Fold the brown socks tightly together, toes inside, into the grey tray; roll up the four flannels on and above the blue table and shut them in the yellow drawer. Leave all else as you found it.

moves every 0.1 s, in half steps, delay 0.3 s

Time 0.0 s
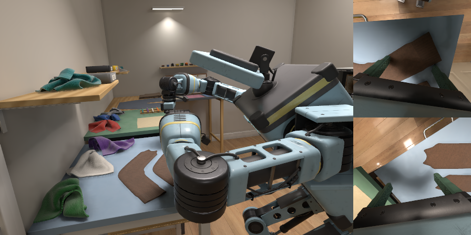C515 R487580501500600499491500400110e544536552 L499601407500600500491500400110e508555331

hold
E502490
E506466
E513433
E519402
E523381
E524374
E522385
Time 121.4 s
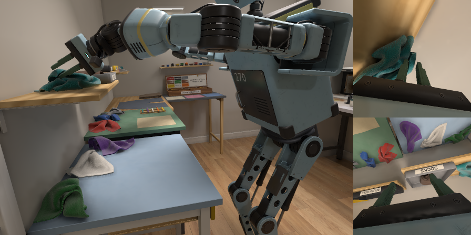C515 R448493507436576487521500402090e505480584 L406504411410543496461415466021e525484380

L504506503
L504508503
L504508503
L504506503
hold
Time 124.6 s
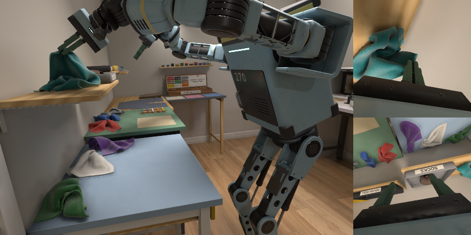C515 R448493507436576487521500402090e505480584 L413488411413550498453417468004e528475377

L525472499498502489500
L527474497499504487500
L527472499498504489500
L527472499498502489500
L522480501498502491500
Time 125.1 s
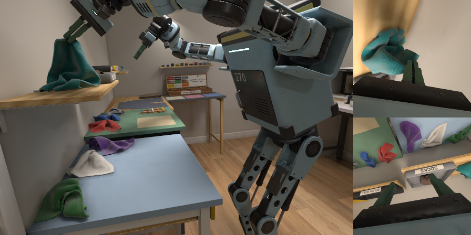C515 R448493507436576487521500402090e505480584 L419480411419559499444423471004e530469377

L516486499499502494500
L509496498
L502498498500500498495
hold
hold
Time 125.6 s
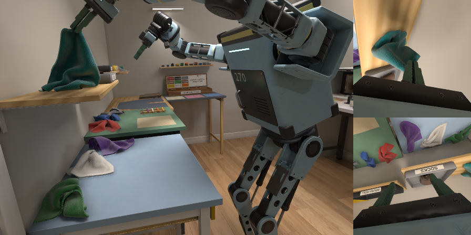C515 R448493507436576487521500402090e505480584 L425474410424565500437427473004e532464377

hold
hold
hold
hold
hold
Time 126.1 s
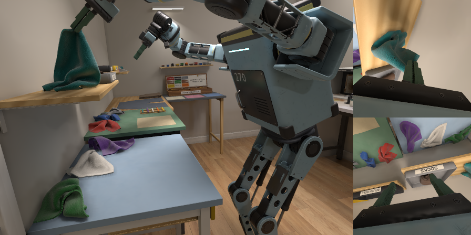C515 R448493507436576487521500402090e505480584 L425474411425566500437427473003e531464377

hold
hold
hold
hold
hold
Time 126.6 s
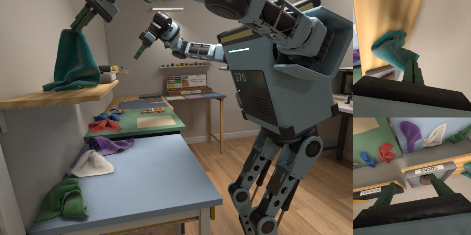C515 R448493507436576487521500402090e505480584 L425474411425566500437427473003e531464377

hold
hold
hold
L510490502
L518480504
L529470506
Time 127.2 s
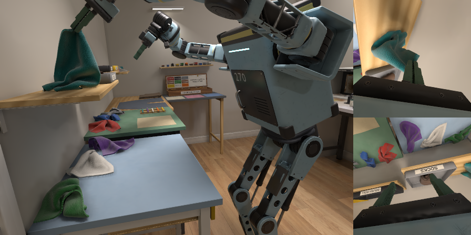C515 R448493507436576487521500402090e505480584 L425474411425566500437427473003e531464377

L537466508e521476486
L541466509498500500500
L543466509
L545468511
L547476512
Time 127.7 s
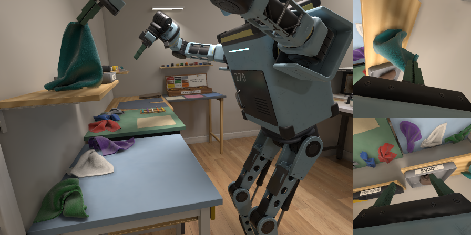C515 R448493507436576487521500402090e505480584 L431468412424565500437427473003e534461375

L550484513
L553492511
L554496513503504496500
L554502513505506495500e527498471
L554506513508506493500e526496473
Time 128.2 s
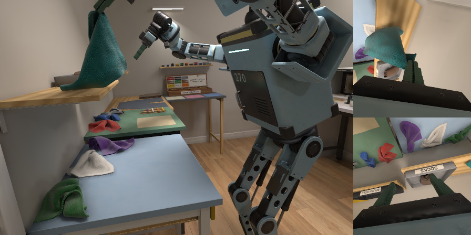C515 R448493507436576486521500402090e505480584 L444461415424565499437427473003e540456370

L556506514508506493500
L556508514506506493500
L552510513506506493500
L552510515506508493500
L552514517506508493500
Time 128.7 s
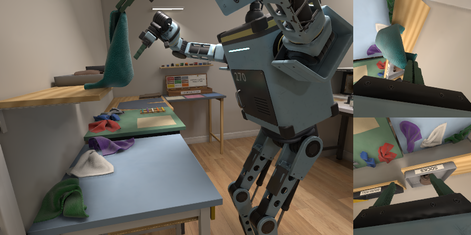C515 R448493507436576487521500402090e505479584 L459461418427568506434430473003e547456363

L548518522508506493500
L544524525508506493500e511508486
L532534525e508506489
L522544523e504510491
L512550519500502498500e499512494
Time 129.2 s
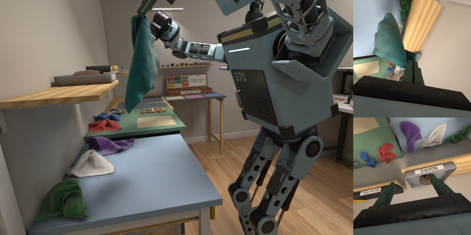C515 R448493507436576487521500402090e505480584 L473465423431571514428436473003e551458357

L508552518e493520494
L505540513e495514497
L502530509
L501514504
hold
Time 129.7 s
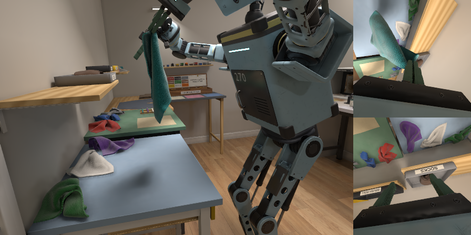C515 R448493507436576487521500402090e505480584 L479478429433572517426438474003e551462355

hold
hold
hold
hold
hold
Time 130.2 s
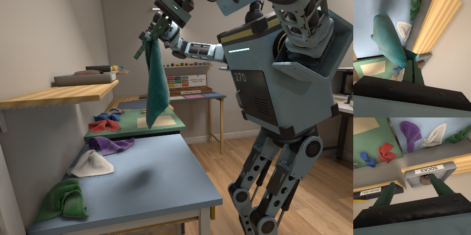C515 R448493507436576487521500402090e505480584 L480480430433572517426438474003e551462355

hold
hold
hold
hold
hold
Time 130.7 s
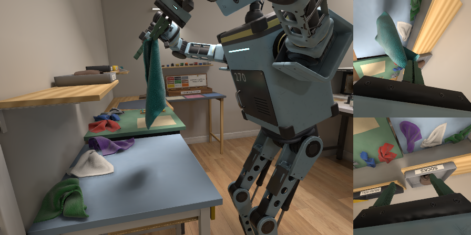C515 R448493507436576487521500402090e505480584 L480480430433572517426438474003e551462355

hold
hold
hold
hold
hold
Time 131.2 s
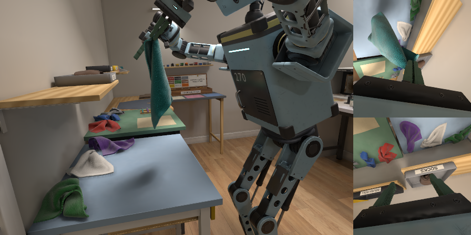C515 R448493507436576487521500402090e505480584 L480480430433572517426438474003e551462355

hold
hold
hold
hold
hold
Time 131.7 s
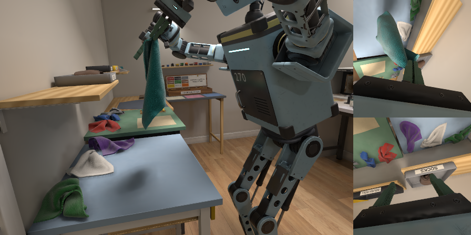C515 R448493507436576487521500402090e505480584 L480480430433572517426438474003e551462355

hold
hold
hold
hold
hold
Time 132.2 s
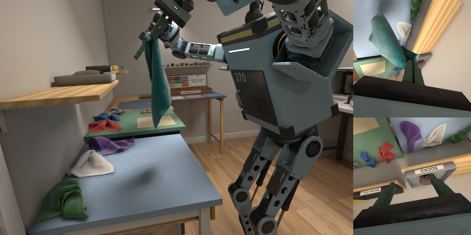C515 R448493507436576487521500402090e505480584 L480480430433572517426438474003e551462355

hold
hold
hold
hold
hold
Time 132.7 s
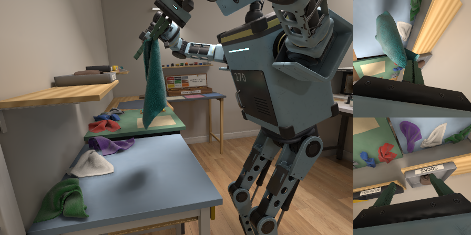C515 R448493507436576487521500402090e505480584 L480480430433572517426438474003e551462355

hold
hold
hold
hold
hold
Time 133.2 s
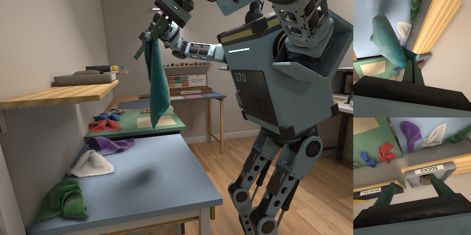C515 R448493507436576487521500402090e505480584 L480480430433572517426438474003e551462355

hold
hold
R502504498495504495497
R505510497490508490495
R508514493485510483500
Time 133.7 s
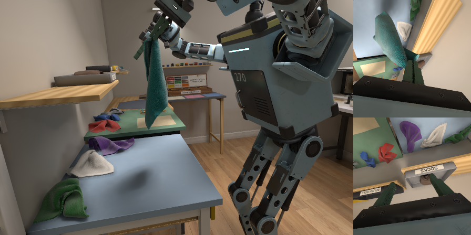C515 R448493507436576487521500402090e505480584 L480480430433572517426438474003e551462355

R510518492482510478500
R510520490481512476500
R510518490481514476495
R513518488481514476500
R513518488483512476500
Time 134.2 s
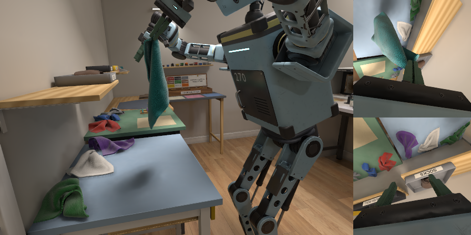C515 R450496506444581483513488402085e504481583 L480480430433572517426438474003e551462355

R513518488481512476500
R513518488481514476496
R513518488481514476500
R513516486481512476500
R513516486481512476500
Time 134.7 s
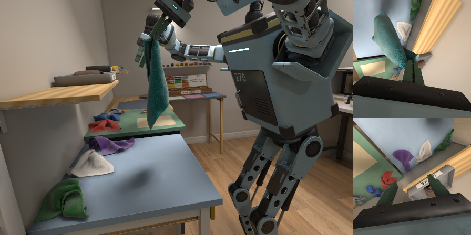C515 R453501503462588473496469405080e503484582 L480480430433572517426438474003e551462355

R513518486481512476495
R513516486481514476500
R513514484481514476500
R513514484480512477500
R513514484480512477496
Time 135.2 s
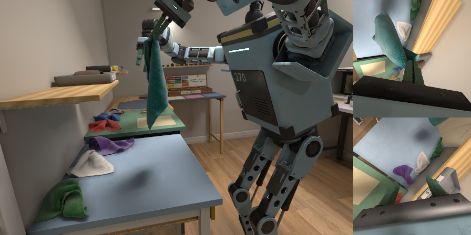C515 R457506499480589459473455415071e503490583 L480480430433572517426438474003e551462355

R513514484481512476500
R513514484481512476500
R513514484481514476500
R515514485483514476497
R516514483481512476500
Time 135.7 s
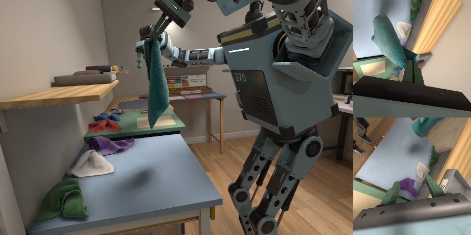C515 R460509495493584446454450427067e504494584 L480480430433572517426438474003e551462355

R514514481481512476500
R514512482481514476500
R514512482481514476500
R514512481481512476500
R516512481480512477497e512518513
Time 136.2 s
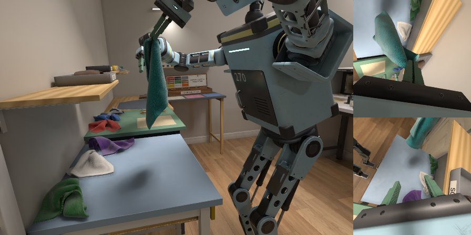C515 R464513491504573432434451443064e505500586 L480480430433572517426438474003e551462355

R516512481480514477500
R516512481481514476500
R515510479481512476500
R515512479481512476500
R514510481481512476500
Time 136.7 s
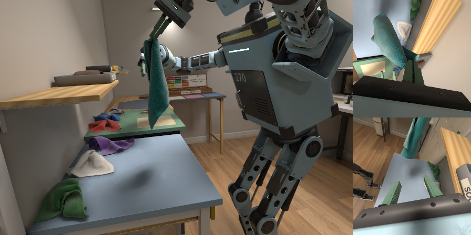C515 R468516486510558419417460461061e509506589 L480481430433572517426438474003e551462355

R516510481481514476496
R517510479481514476500
R517512479481512476496
R515512479481512476500
R515510479480512477500
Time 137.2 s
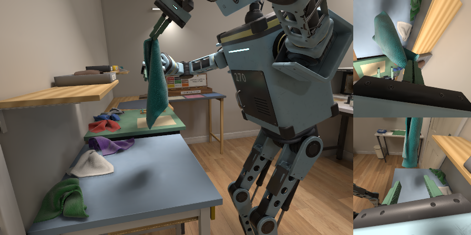C515 R473519479510538408405477480057e513515591 L480480430433572517426438474003e551462355

R512508484483512482500
R508506489488508487500
R503502495495504493500
hold
hold
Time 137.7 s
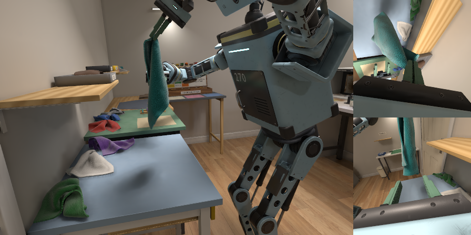C515 R476522475506521403400494493056e516521592 L480480430433572517426438474003e551462355

hold
hold
hold
hold
hold
